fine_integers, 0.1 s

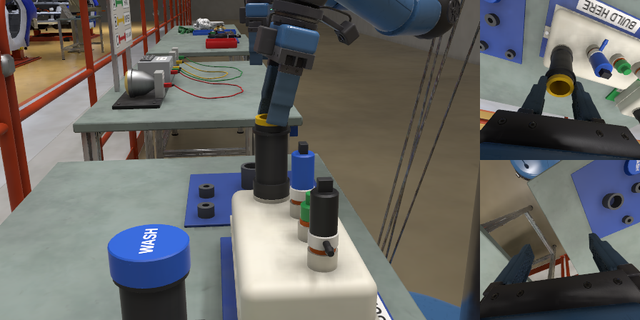R 459 39 254, 0 0 -100, 0 100 0, 94. L 344 535 235, 22 9 -97, -40 91 0, 44. Base. Camera 219 1256 400, 22 -92 -31, -97 -23 -2
45944,3902,25387,0,-31413,5,9400,34356,53498,23471,-6006,28408,698,4390,0,0,0

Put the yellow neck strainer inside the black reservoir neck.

45940,3899,25381,0,-31414,2,9400,34347,53473,23458,-5991,28411,699,5990,-15,7,3
